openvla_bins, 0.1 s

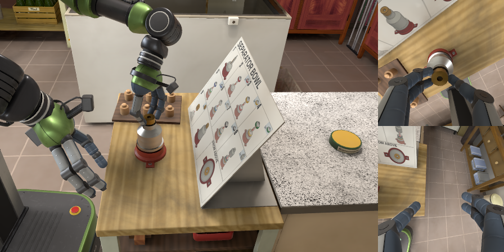R -167 86 600, 55 76 34, 12 33 -94, 79, tips 0 -49 145, 12 48 147, -12 47 147. L -108 -25 875, -4 79 61, -55 49 -68, 26, tips 0 21 145, 12 -23 147, -12 -21 146. Base. Camera 651, 4 -79 -61

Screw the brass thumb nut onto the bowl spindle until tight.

128 128 128 128 128 128 161 128 128 128 128 128 128 128 128 128 128 128 128 126 160 152 22 128 126 127 128 131 127 128 130 127 128 128 128
